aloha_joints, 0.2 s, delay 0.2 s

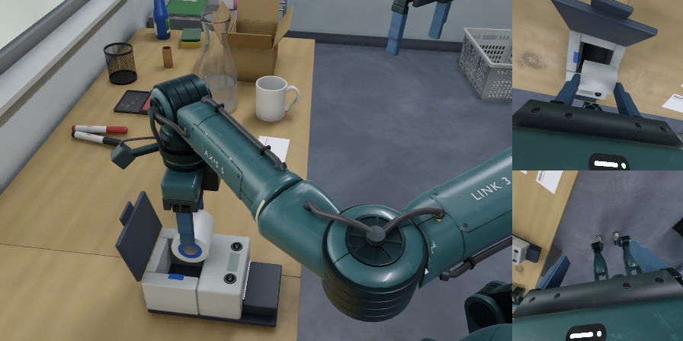R joints 107 3 -85 82 -73 98 -99, 411 64 330, 0 0 -100, 0 -100 0, 110. L joints 35 75 -28 84 77 -95 48, 417 541 155, 2 0 -100, 73 -68 1, 62. Torso joints 423. Camera -31 779 660, 61 -49 -63, -61 -79 2
[0.607, 1.312, -0.488, 1.461, 1.348, -1.663, 0.834, 0.56, 1.874, 0.054, -1.488, 1.435, -1.281, 1.705, -1.728, 1.00, 0.423]

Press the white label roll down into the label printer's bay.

[0.600, 1.324, -0.486, 1.442, 1.357, -1.655, 0.766, 0.50, 1.874, 0.054, -1.488, 1.435, -1.282, 1.705, -1.728, 1.00, 0.423]
